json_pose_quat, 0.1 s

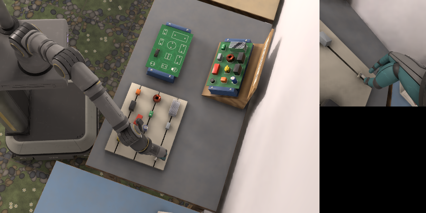R 525 -412 33, 0 0 -100, 92 -38 0, 7, tips 13 25 104, 13 53 105, 5 37 63. Base. Camera 437 -818 1687, 6 34 -94, 100 -6 4
{"arm": {"position": [0.525, -0.412, 0.033], "rotation": [0.002, 0.831, 0.556, -0.001], "gripper": 0.007, "thumb": [0.013, 0.025, 0.104], "index": [0.013, 0.053, 0.105], "middle": [0.005, 0.037, 0.063]}, "base": [0.000, 0.000, 0.000]}

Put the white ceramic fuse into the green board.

{"arm": {"position": [0.524, -0.412, 0.020], "thumb": [0.012, 0.025, 0.105], "index": [0.013, 0.053, 0.106], "middle": [0.006, 0.037, 0.062]}}
